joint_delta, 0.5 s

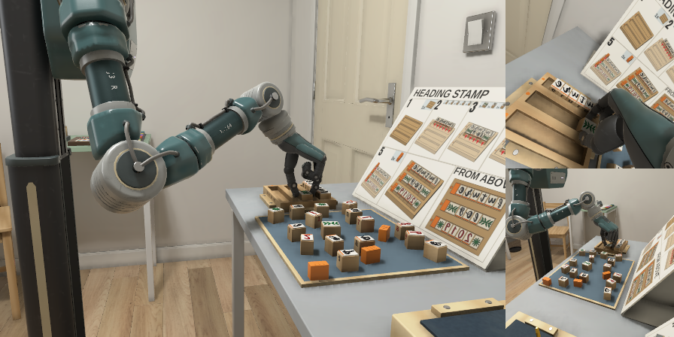R joints 8 27 -26 120 9 -81 35, 473 -119 38, 1 2 -100, 100 0 1, 12, tips 15 28 124, 16 64 126, 7 45 63, -10 42 56, -22 41 51. Torso joints 727. Base. Camera 196 -936 263, 19 96 -20, 98 -19 0

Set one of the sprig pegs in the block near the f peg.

R503500502507503490500506t500496500i500505499m500500500r500500500l500500500 B500500500
